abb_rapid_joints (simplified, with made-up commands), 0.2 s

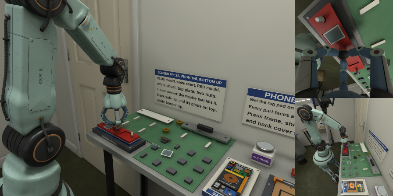R joints -44 -9 134 -12 47 79, 213 198 46, 0 0 -100, 89 -46 0, 26, tips 0 -22 132, 18 10 132, -17 9 132. Torso joints 106. Base. Camera 147 -530 422, 25 91 -33, 96 -27 0
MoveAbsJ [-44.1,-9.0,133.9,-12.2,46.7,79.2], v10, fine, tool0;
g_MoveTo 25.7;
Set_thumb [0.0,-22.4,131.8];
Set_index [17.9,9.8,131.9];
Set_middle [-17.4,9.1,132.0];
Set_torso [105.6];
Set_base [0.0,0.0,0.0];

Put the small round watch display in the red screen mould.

MoveAbsJ [-43.9,-9.1,133.9,-11.8,46.6,78.7], v10, fine, tool0;
g_MoveTo 10.7;
Set_thumb [0.0,-20.4,130.7];
Set_index [15.1,8.0,130.2];
Set_middle [-15.2,7.6,130.9];
